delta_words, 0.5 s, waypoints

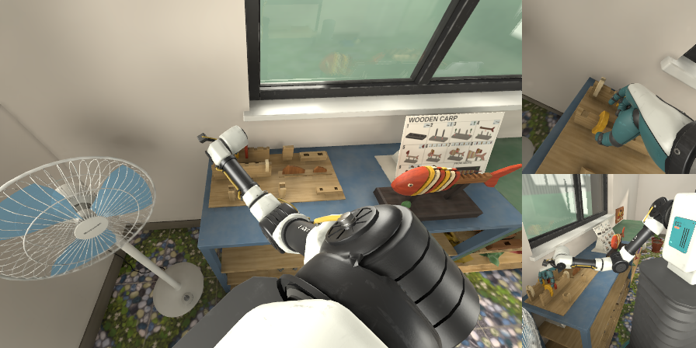R -149 610 608, -22 97 -2, -7 0 100, 43, tips 15 7 124, 15 87 126, 6 44 74, -10 40 66, -21 39 59. Base. Head -43 49. Camera 740, 0 76 65, 100 0 0

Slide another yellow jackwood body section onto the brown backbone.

R right 2 down 47 close 10t500507500i501493500m500500500r500500500l500500500 B500500500
